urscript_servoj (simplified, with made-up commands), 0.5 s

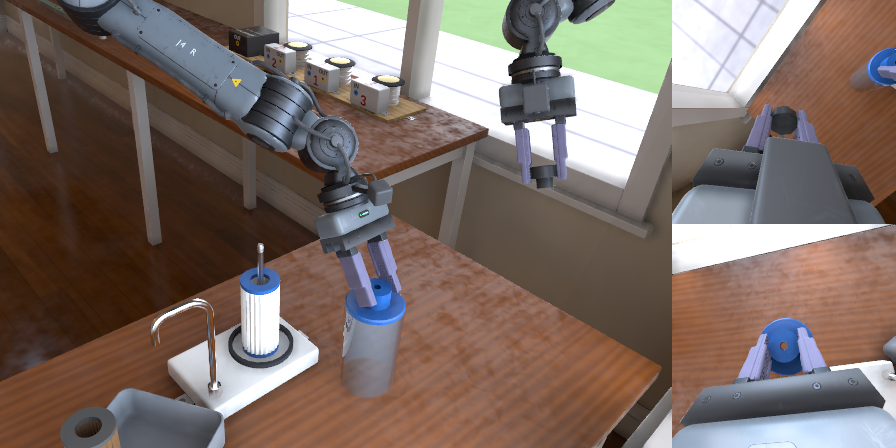R joints 39 9 -95 75 -13 -41 -113, 404 131 967, 39 40 -83, 72 -70 0, 39. L joints 70 80 -130 135 -4 -63 78, 309 344 1117, 50 17 -85, -24 -91 -33, 34. Torso joints 726. Base. Camera 1053 73 1470, -85 -1 -53, -5 100 6
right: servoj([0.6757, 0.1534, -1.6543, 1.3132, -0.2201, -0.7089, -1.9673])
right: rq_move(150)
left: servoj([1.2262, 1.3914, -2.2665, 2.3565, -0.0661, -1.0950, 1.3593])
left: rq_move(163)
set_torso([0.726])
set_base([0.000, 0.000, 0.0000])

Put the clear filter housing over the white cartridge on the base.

right: servoj([0.7054, 0.1476, -1.6956, 1.3108, -0.2233, -0.7013, -1.9189])
right: rq_move(177)
left: servoj([1.2259, 1.3906, -2.2668, 2.3554, -0.0645, -1.0946, 1.3585])
left: rq_move(251)
set_base([0.000, 0.000, 0.0004])
